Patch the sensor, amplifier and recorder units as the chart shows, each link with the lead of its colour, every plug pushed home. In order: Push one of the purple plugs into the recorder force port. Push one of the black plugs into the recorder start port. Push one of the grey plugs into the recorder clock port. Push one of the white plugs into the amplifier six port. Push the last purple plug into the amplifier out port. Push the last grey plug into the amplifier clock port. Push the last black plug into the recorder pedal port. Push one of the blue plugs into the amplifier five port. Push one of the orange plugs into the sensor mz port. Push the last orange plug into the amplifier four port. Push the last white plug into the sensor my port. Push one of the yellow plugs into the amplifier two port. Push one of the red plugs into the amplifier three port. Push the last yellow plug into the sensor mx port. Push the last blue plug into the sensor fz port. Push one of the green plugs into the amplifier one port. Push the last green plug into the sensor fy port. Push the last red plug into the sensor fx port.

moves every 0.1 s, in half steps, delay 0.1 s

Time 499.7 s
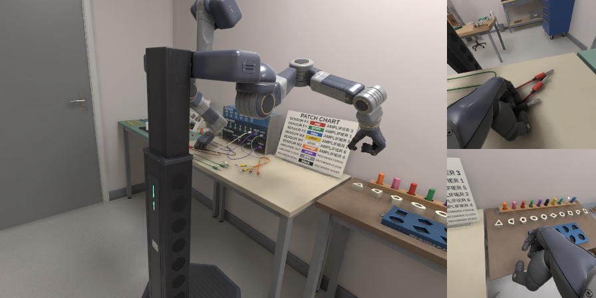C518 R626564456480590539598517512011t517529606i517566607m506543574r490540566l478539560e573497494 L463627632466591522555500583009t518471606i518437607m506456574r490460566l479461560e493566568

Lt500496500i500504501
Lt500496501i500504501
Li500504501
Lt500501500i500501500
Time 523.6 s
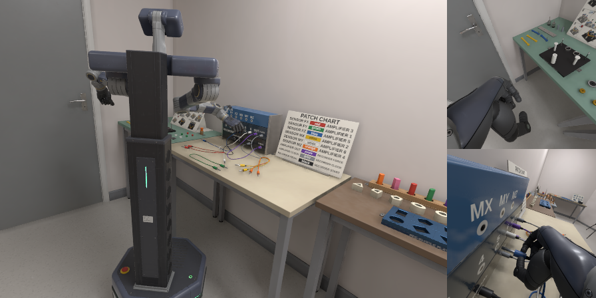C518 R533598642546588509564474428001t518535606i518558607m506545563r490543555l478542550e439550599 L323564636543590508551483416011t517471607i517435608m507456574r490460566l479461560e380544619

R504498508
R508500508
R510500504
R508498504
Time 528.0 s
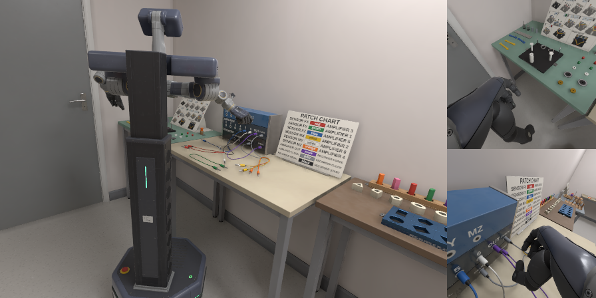C518 R540577616529591531588488454011t517529606i518565608m506543574r490540564l478539558e426522595 L343567636542591498526486404045t515494620i515412621m507456575r490460566l479461560e397537618

R518492456500484504500m500500501r500500502e532414520 L544504500502518500500e534488490
R514492460502486504500e542414520 L538506500502516500500e532480492
R516492458502486504500e544434518 L538506498502516500500e536474488
R522492450500484506500l501500500e538486526 L548504498502520500500e538468486
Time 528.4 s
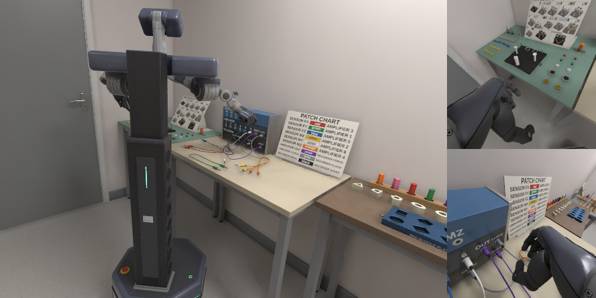C518 R543576608522591535593491464011t517529606i518565608m506543574r490540566l478539559e435503599 L352568636542591494513488402045t515494620i515412621m507456575r490460566l479461560e405533615

R530488442502480508500e542546542 L562506498504524500500e548458480
R536484440504474508500e568566556 L570508500504528500500e554450474
R542482440504468508500e608548565 L576510500504532500500e552444472
R552482440502466510500e660520561 L584510499504534500500e552436462
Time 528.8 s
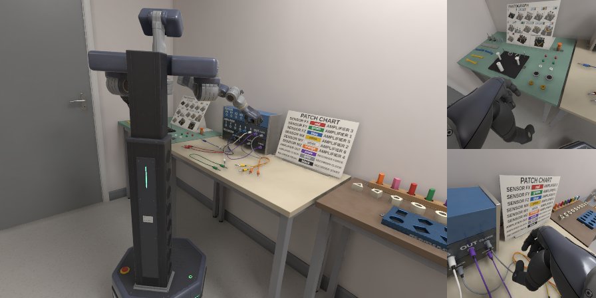C518 R550573595509591540598498481011t517529606i518565608m506543574r490540566l479539559e452514610 L367570636540591488491490401045t515494620i515412621m507456575r490460566l479461560e416522610

R562482438502464512500e696498541 L590510499504536500500e548428460
R576480444502462512500e708484511 L598512499504538500500e546434452
R590478447500462514500e700480479 L604512499506542498500e548468450
R598478453498464514500e676484455 L608512499506544498500e548498450
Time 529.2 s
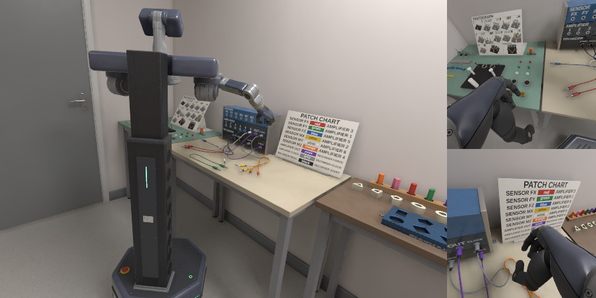C518 R566568583489591540599508509011t517529606i518565608m506543574r490540566l479539559e496511613 L389573636535591480462494408045t515494620i515412621m507456575r490460566l479461560e427510600

R600478459498464512500e650490441 L610516499504546498500e546508450
R592480467498468512500e620496437 L608516499504546496500e540508454
R576484474498474510500e590498443 L606516499504544496500e530508458
R548488484500484504500 L596514499504540496500e526508464
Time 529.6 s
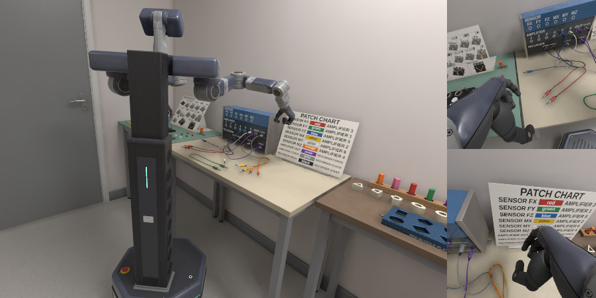C518 R586565575471590533593517534011t517529606i518565608m506543574r490540566l479539559e524510600 L414577636528591471432497427045t515494620i515412621m507456575r490460566l479461560e436512589

R516492494500494500500 L580510500504534496500e518508474
R498496498 L550506500502522496500
L516502498
hold
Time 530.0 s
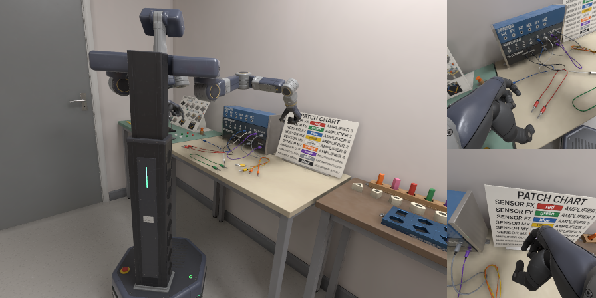C518 R589564575470590532592518536011t517529606i518565608m506543574r490540566l479539559e526510598 L426579636524591467420499440045t515494620i515412621m507456575r490460566l479461560e439513585

hold
L498498498
hold
hold
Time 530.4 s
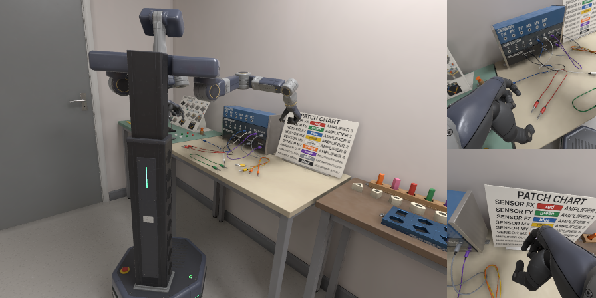C518 R589564575470590532592518536011t517529606i518565608m506543574r490540566l479539559e526510598 L426579635525591468421500439045t515494620i515412621m507456575r490460566l479461560e439513585

R496496500 L494500500
R496496500 L492500500
hold
hold
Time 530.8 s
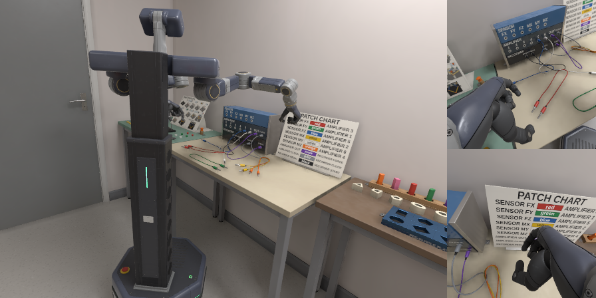C518 R588564575470590532592518536011t517529606i518565608m506543574r490540566l479539559e526510598 L426579636525591467421500439045t515494620i515412621m507456575r490460566l479461560e438513586

hold
B499499498
B497494491
B495487480
B491480468
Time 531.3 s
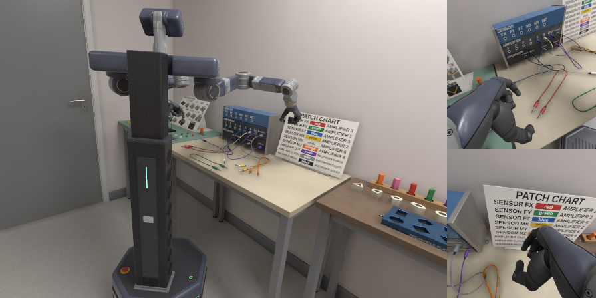C518 R590563571471590532592517534011t517529606i518565608m506543574r490540566l479539559e531510594 L429579635524591467419500441045t515494620i515412621m507456575r490460566l479461560e443513584

B488474458
B485468449
B482463441
B480459435
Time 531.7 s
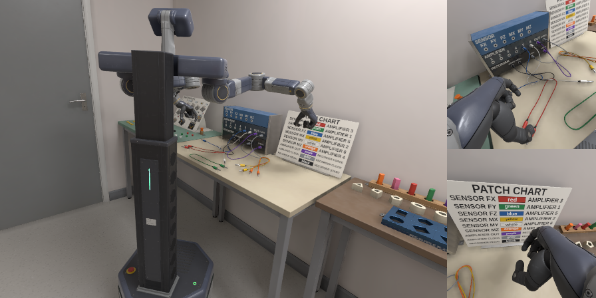C518 R608564540476590536596518521011t517529606i518565608m506543574r490540566l479539559e554510568 L457579626519591464412500453045t515494620i515412621m507456575r490460566l479461560e465513572

B478457430
B477455426
B476454424
B476454424
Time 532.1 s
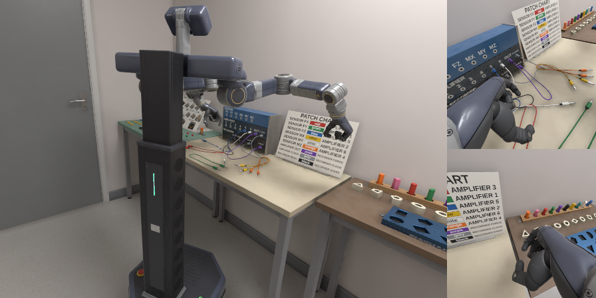C518 R626564487484590541598518499011t517529606i518565608m506543574r490540566l479539559e579510526 L497579605511591461404500473045t515494620i515412621m507456575r490460566l479461560e494513550

B477455426
B478456430
B480459435
B482464441
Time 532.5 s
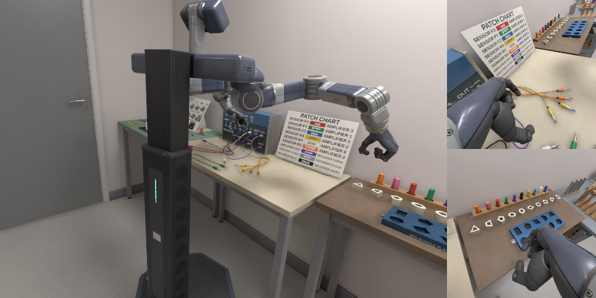C518 R631564437493590543596518479011t517529606i518565608m506543574r490540566l479539559e591510491 L529579578502591459400500493045t515494620i515412621m507456575r490460566l479461560e511513529

B485469448
B488474458
B491480468
B494487479
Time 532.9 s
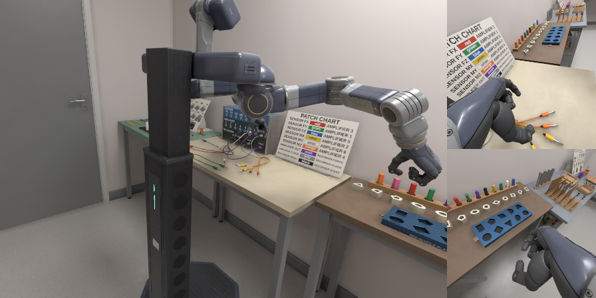C518 R627564394500590544591518463011t517529606i518565608m506543574r490540566l479539559e598509452 L551579550495591460401500511045t515494620i515412621m507456575r490460566l479461560e526513504

B497494490
hold
hold
hold
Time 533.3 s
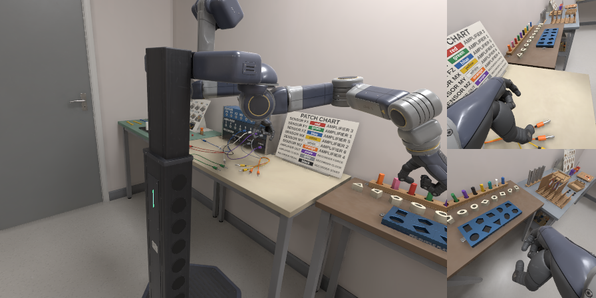C518 R626564387502590544590518460011t517529606i518565608m506543574r490540566l479539559e598509448 L554579546494591460401500513045t515494620i515412621m507456575r490460566l479461560e528513501

hold
hold
hold
hold
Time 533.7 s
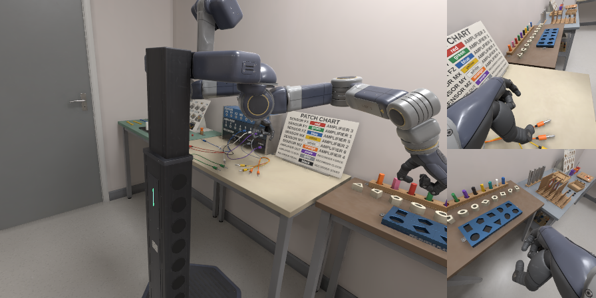C518 R626564387502590544590518460011t517529606i518565608m506543574r490540566l479539559e598510448 L554579545494591460401500513045t515494620i515412621m507456575r490460566l479461560e527513501

hold
L496526502
L496556500
L496580498e506544512
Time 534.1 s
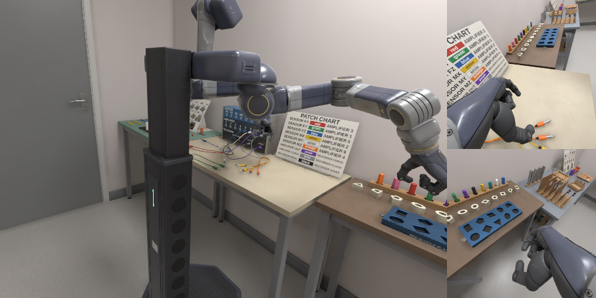C518 R626564387502590544590518460011t517529606i518565608m506543574r490540566l479539559e598510448 L554583546494591460401500513045t515494620i515412621m507456575r490460566l479461560e528517502

L494594500e506548514
Re500502500 L492598500e504554516
R496498500 L494592496e500554512
L494576492e498542506
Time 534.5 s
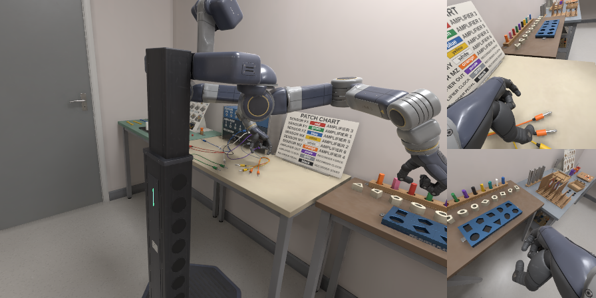C518 R626564387502590544590518461011t517529606i518565608m506543574r490540566l479539559e598509448 L553604545494591459401499513045t515494620i515412621m507456575r490460566l479461560e529528505

L494556490
L496528494
hold
hold
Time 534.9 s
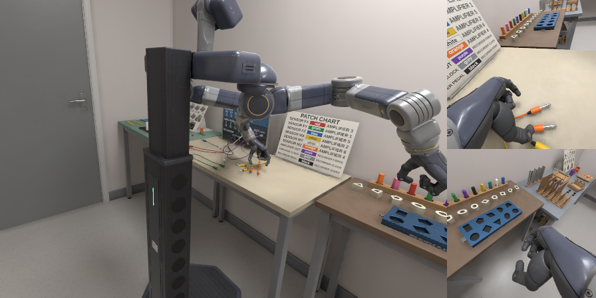C518 R626564387502590544590518460011t517529606i518565608m506543574r490540566l479539559e598510448 L553614544494591459401500513045t515494620i515412621m507456575r490460566l479461560e528533505

L498498500
hold
hold
L498498498
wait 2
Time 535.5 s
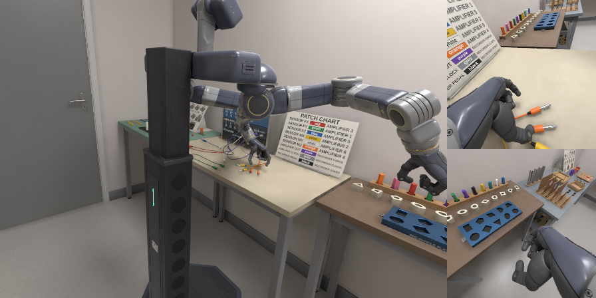C518 R626564387502590544590518460011t517529606i518565608m506543574r490540566l479539559e598510448 L553614543494591460401500513045t515494620i515412621m507456575r490460566l479461560e528533505

hold
L506500492500500490500
L514502482498500482500
L518508474498500478500
L518516472498500478500
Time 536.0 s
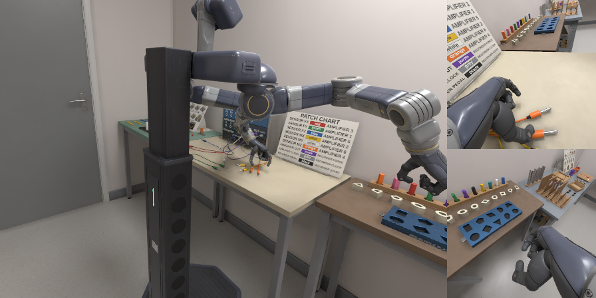C518 R626564387502590544590518460011t517529606i518565608m506543574r490540566l479539559e598510448 L555614541502591459401509513045t515494620i515412621m507456575r490460566l479461560e528533504

L510526478498500486500
L500530490t500498498i500503496e498518506
L496520496t500495498i500503500e500508508
L496508500t501488499i501511500m500500498r500500498l500499498
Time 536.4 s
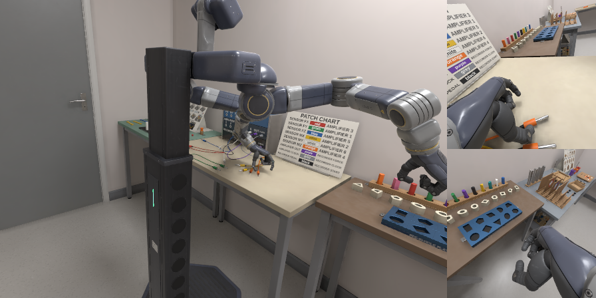C518 R626564387502590544590518460011t517529606i518565608m506543574r490540566l479539559e598510448 L558620537510590458402517513042t515493619i515415619m507456575r490460566l479461560e527536504

L496502500500500502500t500497494i500503493m499500500r500500501l501500500
L496502500t500496498i500503499m500500499r500499500
L496502500502500504500t500490498i501509498m500500498r500499498l500500499
L494504500502500508500t500500495i501501492m500500501r500500501l500500501
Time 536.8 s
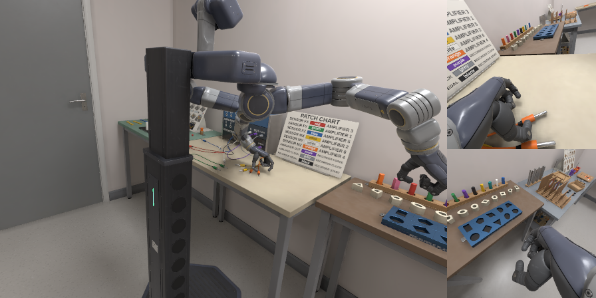C518 R626564387502590544590518460011t517529606i518565608m506543574r490540566l479539559e598510448 L558621537509590458402516513033t515486616i515420617m506456574r490459566l479461559e527537504

L492506500500500508500t500502492i500498492r500501501l500500501
L492508502500500508500t501502492i500495493
L490510502502500510500t500499495i500502497
L490512500502500512500t501497497
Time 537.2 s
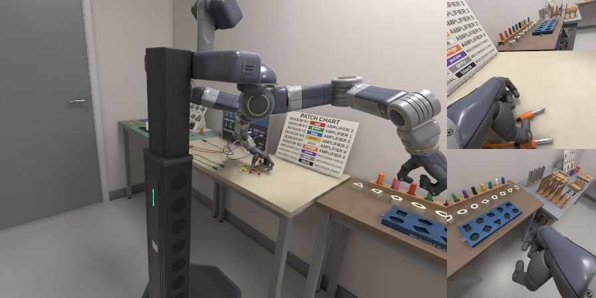C518 R626564387502590544590518460011t517529606i518565608m506543574r490540566l479539559e598510448 L556623537503591459401509513030t516484608i516421609m506456575r490460566l479461560e527537503

L492512500502500512500t500495499i500504500
L492512500502500510500i501505500
L492514500t500496500i501505500
L494516500t500493500i501508500
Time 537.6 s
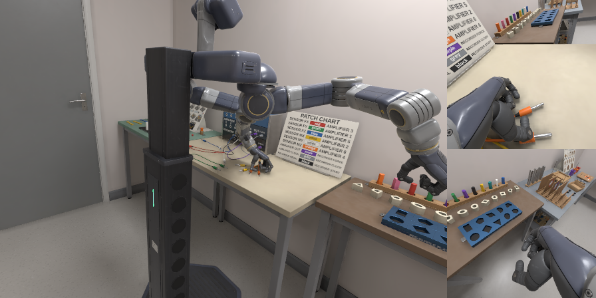C518 R626564387502590544590518460011t517529606i518565608m506543574r490540566l479539559e598510448 L555625537495592460401500513023t517480606i517427608m506456575r490460566l479461560e527538502

L494520498t500490500i500505500
L494520496t498497500i500505500
L492520496t497505500i501505500
Li501505500
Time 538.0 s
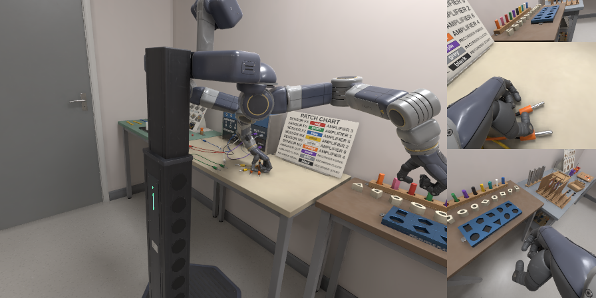C518 R626564387502590544590518460011t517529606i518565608m506543574r490540566l479539559e598510448 L556625537494592460401499513012t521472606i517434608m506456575r490460566l479461560e527538502

L488516500498500496500i501505500
Li500504501
L494504500i500504501
Li500504501
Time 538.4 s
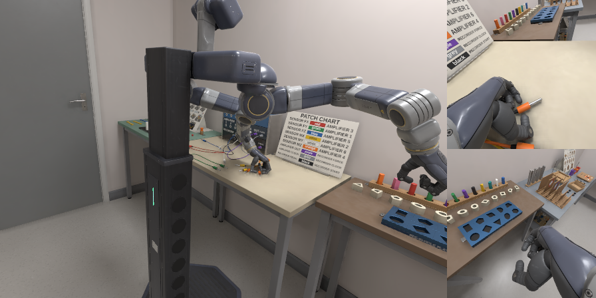C518 R626564387502590544590518460011t517529606i518565608m506543574r490540566l479539559e598510448 L555627537495591460401500513016t518479606i518440608m506456575r490460566l479461560e526539503

L494504500500500500500i500505500
Li500505500
Li500505500
Li500505500
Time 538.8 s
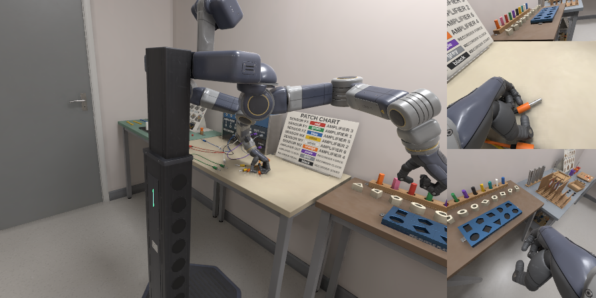C518 R626564387502590544590518460011t517529606i518565608m506543574r490540566l479539559e598510448 L555627537495591460401500513013t518479606i519445608m506456575r490460566l479461560e526539503

Lt499493498i501506496m500500498r500500499l500500499
Lt500484496i503512491m500500497r500500497l501500497
Lt501477492i504517486m500500497
Li504515489m500500497r500500497l501500497
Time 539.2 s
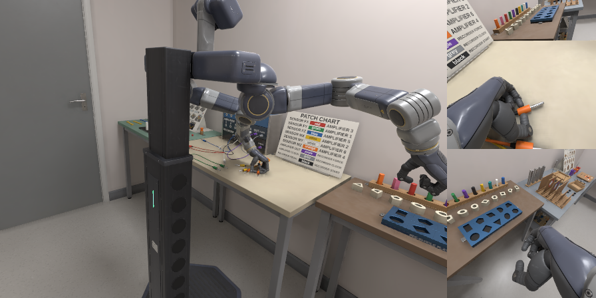C518 R626564387502590544590518460011t517529606i518565608m506543574r490540566l479539559e598510448 L554627537494591460401500513005t518473605i520450606m506456572r490460564l479461558e526539503

Lt501481492i505520486m500500497r500500497l501500497
Lt500483491m500500497r500500497
Li505521483m500500497r500500497l500500498
Lm500500497r500500497l500500498
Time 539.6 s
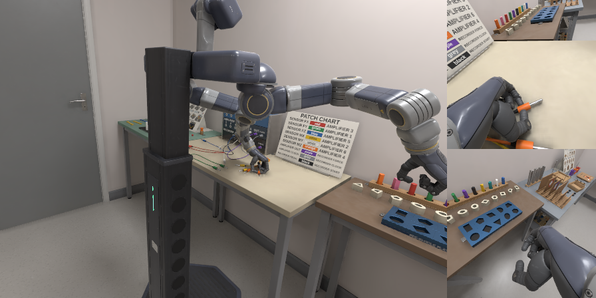C518 R625564387502590544590518461011t517529606i518565608m506543574r490540566l479539559e598510448 L554627537495591460401500513002t519469607i519447609m506456569r490460561l480461555e526539503

Lt500487494i504518488
L502504498t500496498i502507497m500500501r500500501l501500500
L502502498t500501500i500499500m500500502l500500501
Lt500503500i500499499
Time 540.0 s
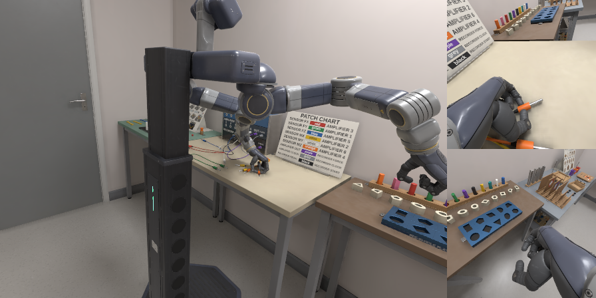C518 R626564387502590544590518460011t517529606i518565608m506543574r490540566l479539559e598510448 L554626538495591460401500513002t520468607i520446610m506456567r491461559l479461553e526539503

L500496498t499504500i498498499l500500501
L498472504t499505500i499497500e504480498
L500444514t498507500i498488499m500500503r500500502l500500502e508464502
L500440526t498504499i499490499m500501503r500499504l500500503e508466510
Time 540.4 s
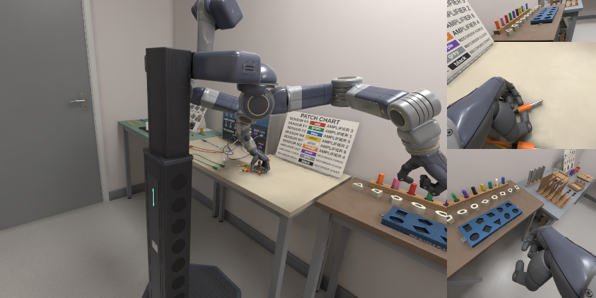C518 R626564387502590544590518460011t517529606i518565608m506543574r490540566l479539559e598510448 L555622538495591460401500513009t519474607i519443609m506456568r491461560l479461555e527535503

L500450530t499499499m500501504l500500503
L500472522t500495500i500499500m500500503r500499503l500500503
Lt500495500
L498498500m500499502r499500502
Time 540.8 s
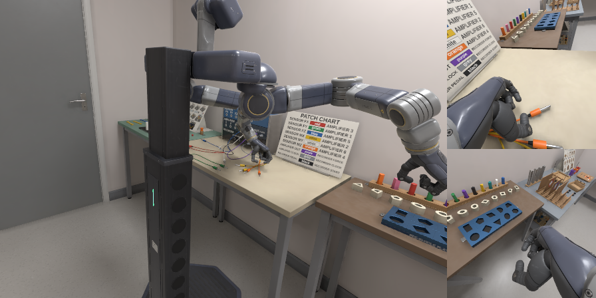C518 R626564387502590544590518460011t517529606i518565608m506543574r490540566l479539559e598510448 L555614543495591460401500513013t518474607i518434608m506457573r491460565l478461559e528532505

hold
L496502498r500500501
L494518494500496500500
L490536486500494500500
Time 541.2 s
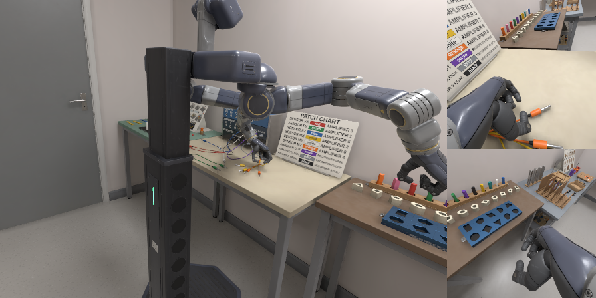C518 R626564387502590544590518460011t517529606i518565608m506543574r490540566l479539559e598510448 L555614543495591460401500513011t518471607i518434608m506456574r490460566l478461559e528533504

L490546478
L490548476500498500500e494522490
L494540482e496518498
L496528490e498512500
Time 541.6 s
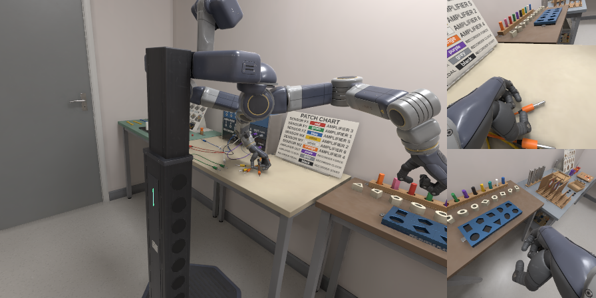C518 R626564387502590544590518460011t517529606i518565608m506543574r490540566l479539559e598510448 L553625538495591459401500510011t518471606i518434608m506456574r490460566l478461559e527538503

L496514496
hold
L496504500
Lt499501500
Lt499499500
Lt500495498i501505498m500500499r500500499
Lt501489496i502511495m500500497r500500497l501500498
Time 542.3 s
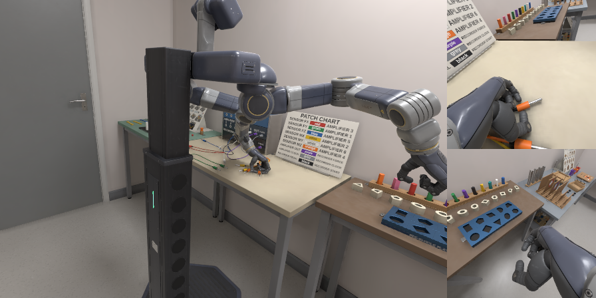C518 R626564387502590544590518460011t517529606i518565608m506543574r490540566l479539559e598510448 L554627537496591460401500510011t518471606i518435607m506456574r490460566l478461559e527538503

L498504500t501485494i502514493
Lt500489496i501510496m500500497r500500497l501499497
Lt500495499i501505499m500500497r500500497
Li501504499m500500497l501500498
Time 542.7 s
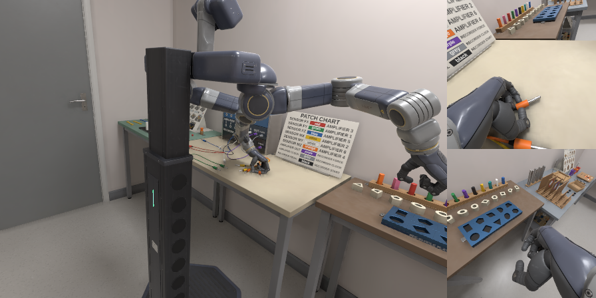C518 R626564387502590544590518460011t517529606i518565608m506543574r490540566l479539559e598510448 L554627537496591460401500510001t518464604i519441605m506456571r490460563l479460556e527539503

Lt501490495i502510495m500500497r500500497l500500498
Lt502483491i503515491m500500497l500500498
Li503516491m500500497r500500497l500500498
Lt502481490i503518490m500500497l500499498
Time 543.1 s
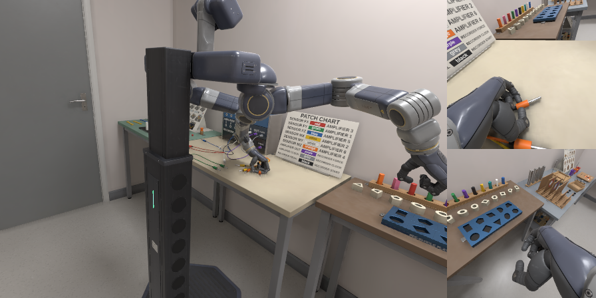C518 R626564387502590544590518460011t517529606i518565608m506543574r490540566l479539559e598510448 L554627537496591460401500510000t518464604i519441605m507456567r491460560l479460554e527539503

Li504518490m500500497r499499498l500499498
Lr499499498
Lm500499498l500499499
L496498502
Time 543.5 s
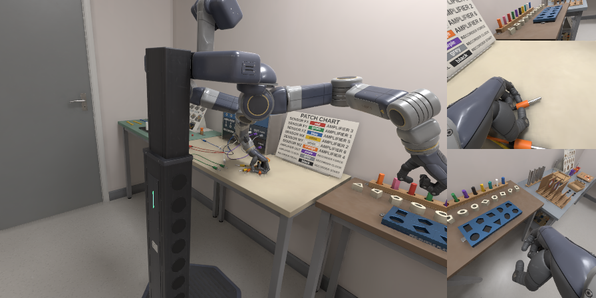C518 R626564387502590544590518460011t517529606i518565608m506543574r490540566l479539559e598510448 L554627537496591460401500510000t518464604i518441606m507456564r490459557l479459552e527538503

L496482502r500498499l500499499
L496458500500498500500t503483490i504517490
L496430502t502487493i503513492m500500499r500499499e504454484
L496416506500494500500t501492496i502509495m500499499r500499498l500499499e504444486
